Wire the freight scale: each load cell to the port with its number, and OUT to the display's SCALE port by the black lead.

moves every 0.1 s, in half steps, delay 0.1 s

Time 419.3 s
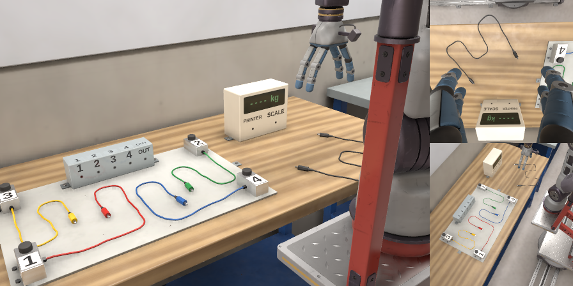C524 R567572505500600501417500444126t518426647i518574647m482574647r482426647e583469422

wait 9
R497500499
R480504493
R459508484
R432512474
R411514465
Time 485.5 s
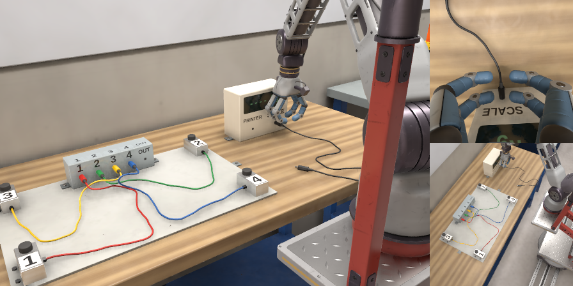C524 R551617555497600504414500449023t518481631i518520631m482520630r482480631e569494483

R508482489
hold
hold
R500500500
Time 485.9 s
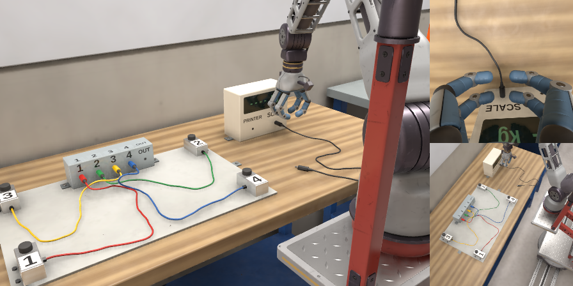C524 R552614553497600504414500449023t518481631i518520631m482520630r482480631e570491479

R502500495
R503502477500494500500
R504502459500488500500
R507504434500480500500
R511504414499474498500
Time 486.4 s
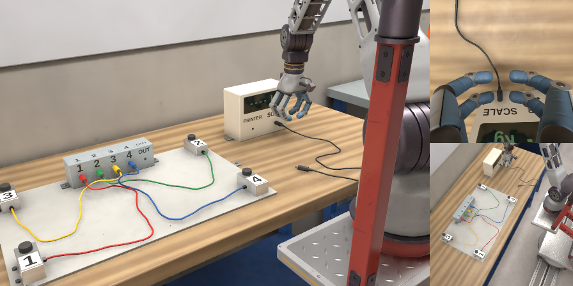C524 R553614547497600504417500444023t518481631i518520631m482520630r482480631e571488475

R512504399497470499500
R512506395497470499500
R513508392496470497500
R513508392496468497500
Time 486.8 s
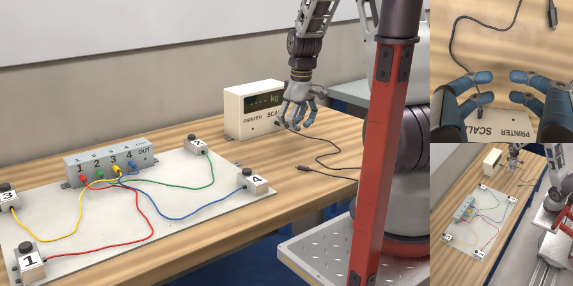C524 R555615528497600503429500430023t518481631i518520631m482520630r482480631e572482466

R514510394496468497500
R514514398499470498500
R512524411499474498500
R509532426499480498500
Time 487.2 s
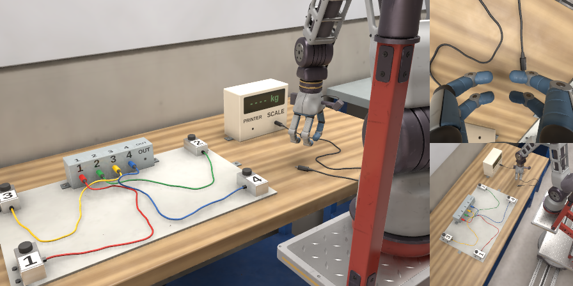C524 R558618506499600501447500415023t518481631i518520631m482520630r482480631e573477455

R505534447497486499500
R504526466497492499500
R503514485
R503504496500500500500
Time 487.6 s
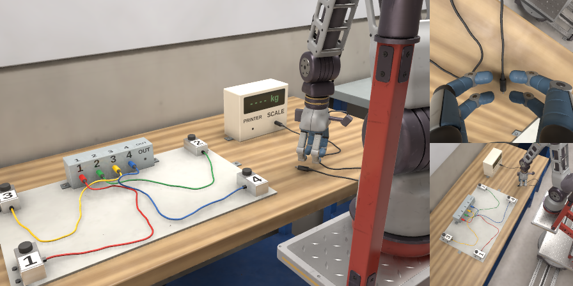C524 R560625493500600500457500410023t518481631i518520631m482520630r482480631e572477454

hold
hold
R498510501
R498522501
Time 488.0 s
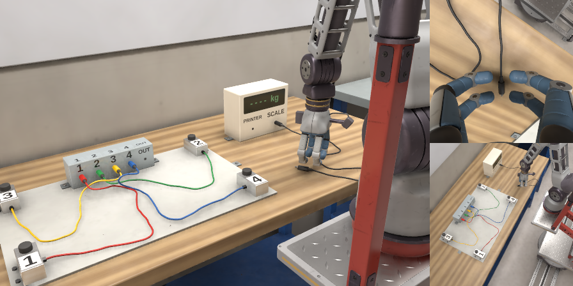C524 R560625493499600500457500410023t518481631i518520631m482520630r482480631e572477454

R498530501
R500534500
R500532500
R500526500
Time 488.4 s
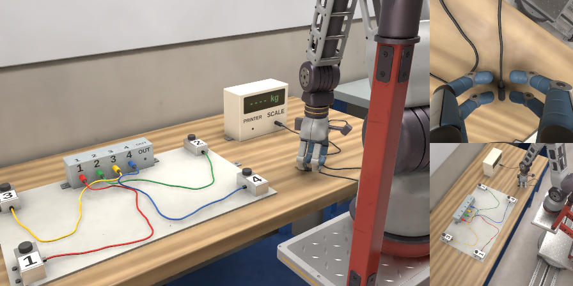C524 R560631493500600500457500410023t518481631i518520631m482520630r482480631e570481463

R500514500
hold
Rt500501500i500499500m500499500r500501500
Rt500504500i500495500m500495500r500505500
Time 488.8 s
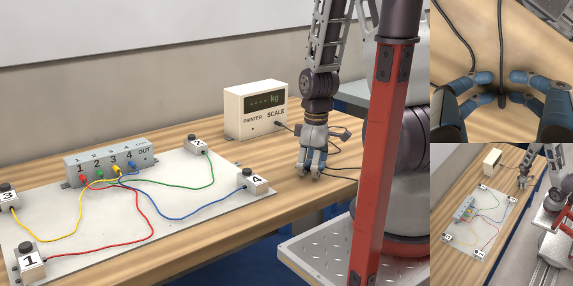C524 R560634493500600500456500410022t518481630i518519630m482519630r482481630e569482464

hold
Rt500504500i500495500
Rt500503500i500495500m500495500r500504500
Ri500495500r500504500
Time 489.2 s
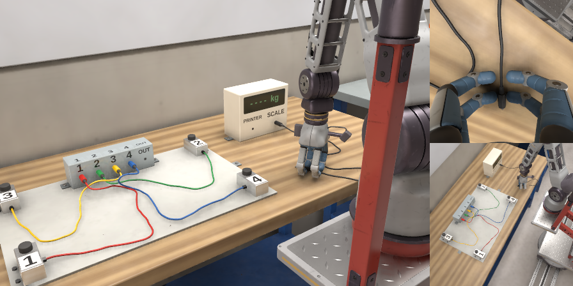C524 R560634493500600500457500410013t518485630i518515630m482515630r482485630e569482464

Rt500503500m500495500r500504500
Rt500503500i500495500m500501500r500499500
Rt500504500i500495500r500499500
Rt500504500
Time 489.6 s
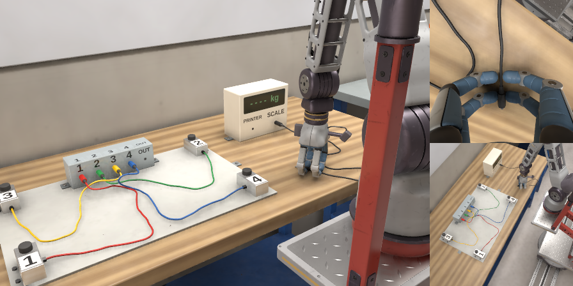C524 R560634493499600500457500410003t518489630i518509630m482514630r482486630e569482464

Rt500504500i500495500
Rt500504500i500495500
Rt500504500
Rt500500499i500499500
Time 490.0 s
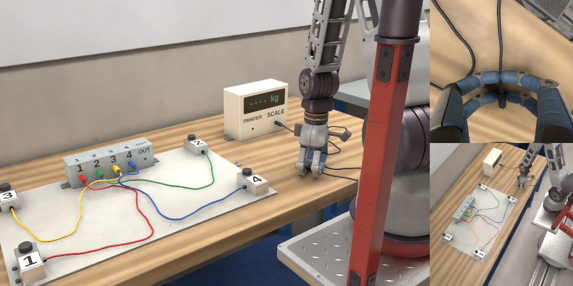C524 R560634493500600500456500410000t518491631i518507631m482515630r482486631e569481464

Rt500508494i500487491m500487493r500513493
Rt500515488i500477481m500476484r500524484
Rt500520483i500471473m500471477r500529477
Rt500519485i500471475m500473479
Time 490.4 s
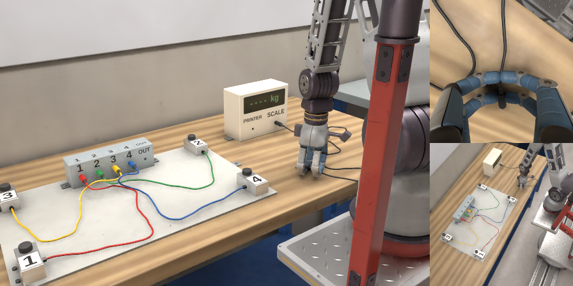C524 R560634493500600500456500410000t518493629i518505630m482511628r482488629e569482464

Rm500473480r500528479
hold
hold
R497490502t500519485
R491478505500502500500
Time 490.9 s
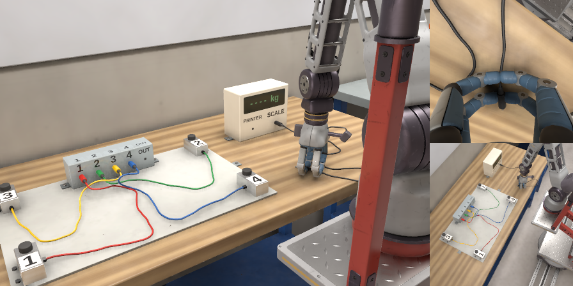C524 R560634493500600500456500410000t518493629i518505630m482511628r482488629e569482464

R481464511498504501500
R469458518497506502500
R449454528497510502500
R432456538497512502500
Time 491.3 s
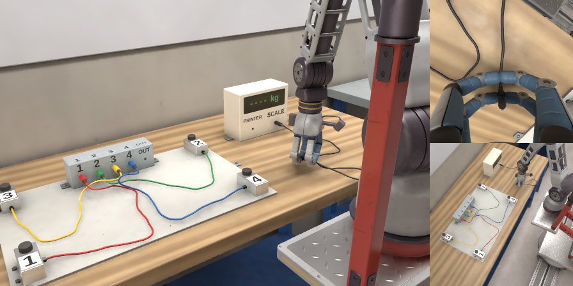C524 R553625497499600499452498412000t518493629i518505629m482511628r482488629e569478457

R415460545495514503500
R405466547493516504500
R395474534493518504500
R391480515493518504500
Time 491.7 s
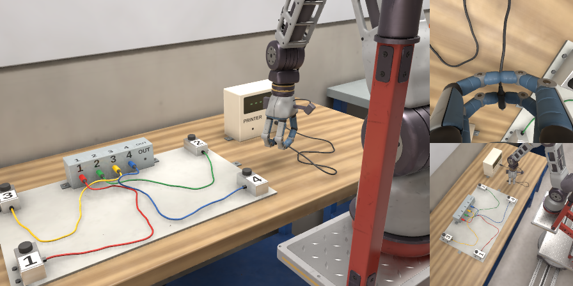C524 R533617505496600494443493418000t518493629i518505629m482511628r482488629e562480458

R390490495494518506500
R388496480494518506500
R385500471494518506500
R384502469494516506500
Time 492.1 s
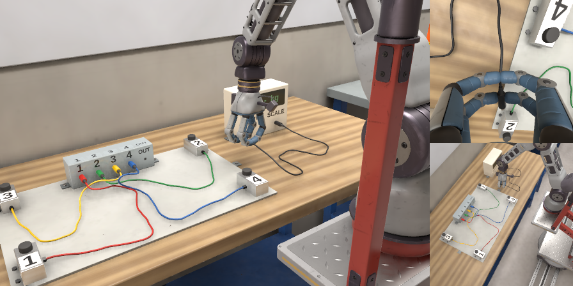C524 R512616503493599491434489426000t518493629i518505629m482511628r482488629e555482458

R386502468494516506500
R385502466494518506500
R385502466495518507500
R386502468495518507500
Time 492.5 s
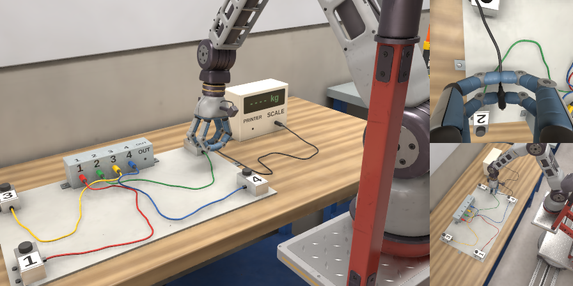C524 R484616495488598488425483437000t518493629i518505630m482511628r482488629e541487457

R388502469497518506500
R393506468497516506500
R407514474497514506500
R426524482496512505500
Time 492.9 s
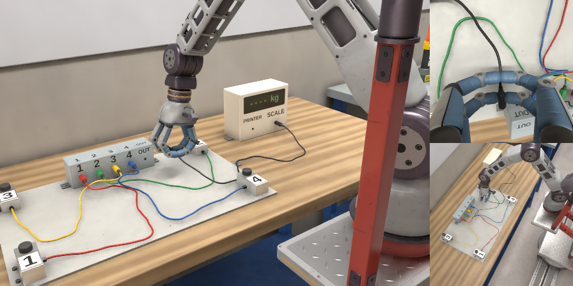C524 R464617489483598487419479445000t518493629i518505630m482511628r482488629e532491455

R451532491497508504500
R470536496
R484532500499502503500
R491524500
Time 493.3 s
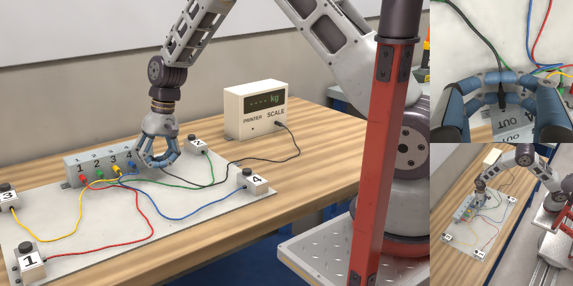C524 R454625487481597486417476450000t518493629i518505629m482511628r482488629e523498457

R498512501
hold
hold
R500500500
R497500504501502502500
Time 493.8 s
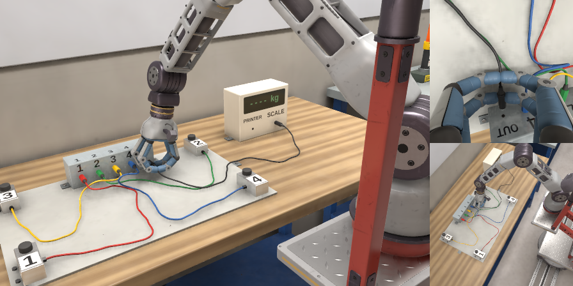C524 R454626487480597486417476450000t518493629i518505629m482511628r482488629e522499458

R495500507
R494498510
R494500510
R494500510
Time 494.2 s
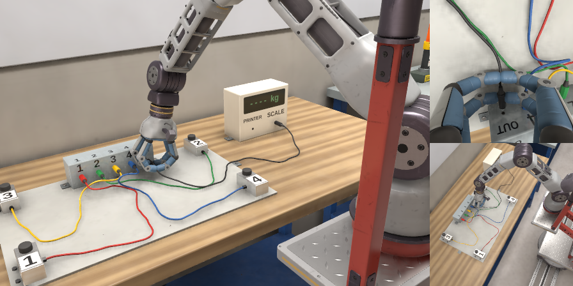C524 R453626489479597487416475451000t518493629i518505629m482511628r482488629e522500458

R491500509
R491498509
R494500510
R494498510
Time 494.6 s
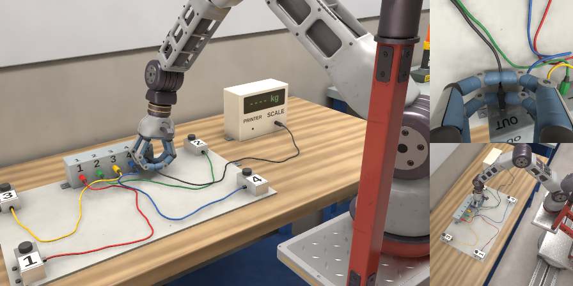C524 R451626490479597487416476451000t518493629i518505629m482511628r482488629e521501459

R492498511
R493498513
R492496514r500528479
R490496515
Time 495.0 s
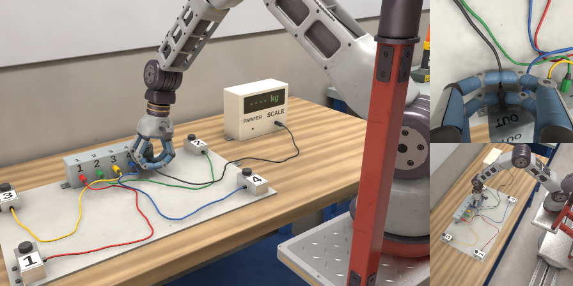C524 R451626492480597486416476451000t518493629i518505629m482511629r482489629e521502460

R489496518
R487496519
R485494522
R500500500500500500500
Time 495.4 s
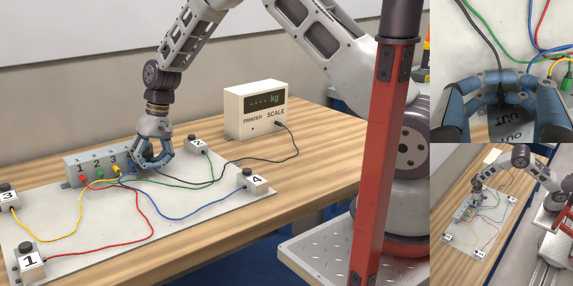C524 R450626492480597486416476451000t518493629i518505630m482511628r482488629e520503461

hold
hold
hold
hold
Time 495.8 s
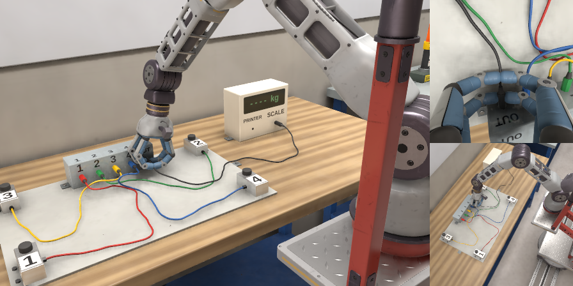C524 R450626492480597486416476451000t518493629i518505630m482511629r482488629e521502460

hold
R500500500
R502502499
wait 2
Rt500517487i500475479m500475482r500525482
Rt500506494i500489490m500487492r500514492
Rt500493500i500507499m500502500r500498500
Rt500488501i500515501m500508502r500492502
R501502497t500487502i500516502m500509502r500491502
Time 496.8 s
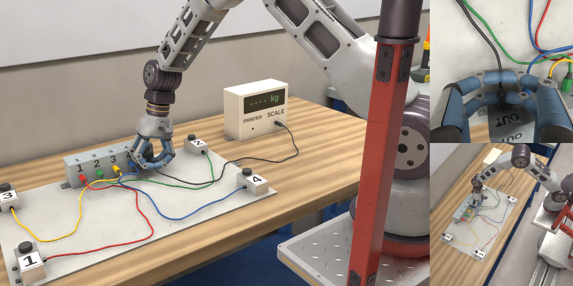C524 R450626492480597486416476451001t518490629i518507629m482513629r482487629e521502460

Rm500508502r500492502
Rt500497501i500504501m500504501r500497501
hold
R501494502t500501500i500499500r500501500
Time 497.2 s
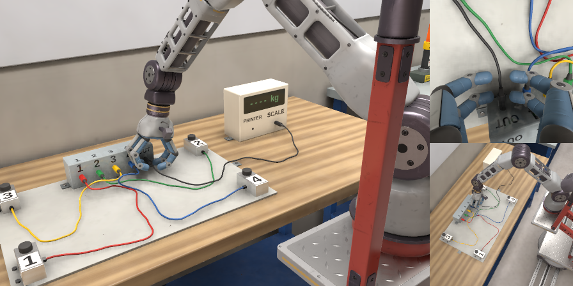C524 R451627492480597486416476451025t518480631i518520631m482520630r482480631e521502460

R504484503
R509472500m500499500
R515460494
R523450485t500496500i500504500m500503500r500497500
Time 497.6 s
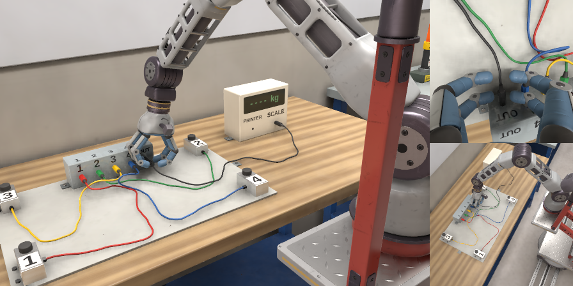C524 R452622492480597486416476451023t518480631i518520631m482520631r482480631e524499459

R528442473503500496500t500493500i500507500m500507500r500493500
R529440461505500493500t500490500i500510500m500510500r500490500
R527438450508500489500t500489502i500511502m500511502r500488502
R527438446508500486500t500489507i500512507m500512507r500488507
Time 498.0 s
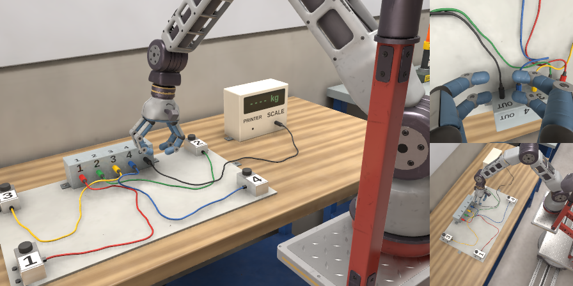C524 R458610485483598489416480450038t518472631i518527631m482527631r482473631e531489450

R526436444509500483500t500490510i500512511m500512511r500488511
R524438445509500483500t500491512i500508512m500508512r500488513
R524438445508500486500t500491509i500511509m500511509r500489509
R521446452507500487500t500493505
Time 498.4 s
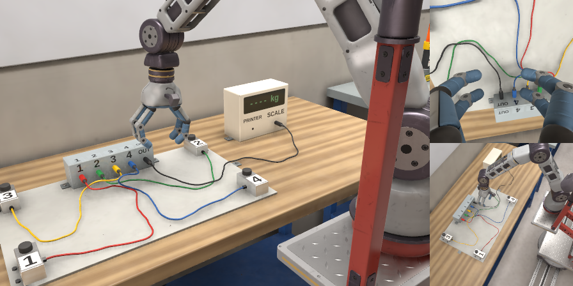C524 R463599475492600495414491450063t518461641i518540641m482540641r482459642e537483441

R517456461506498490500
R511474475505498493500i500502501
R506488490503500496500
Rt501498500
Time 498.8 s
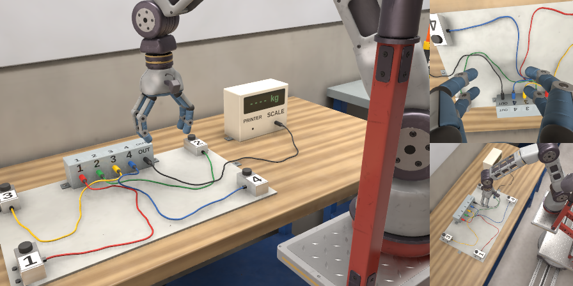C524 R467589467499600500414499449077t518454646i518547646m482548646r482452646e542479434

R500500500
hold
hold
hold
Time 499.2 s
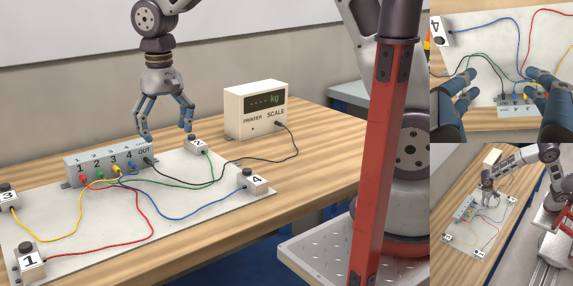C524 R467589467500600500414500449079t519452646i518548647m482548646r482452646e542479434

hold
hold
hold
hold
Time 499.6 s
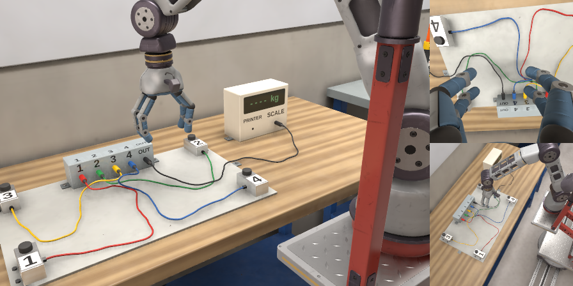C524 R467589467500600500414500449079t519452646i518548647m482548646r482452646e542479434

done
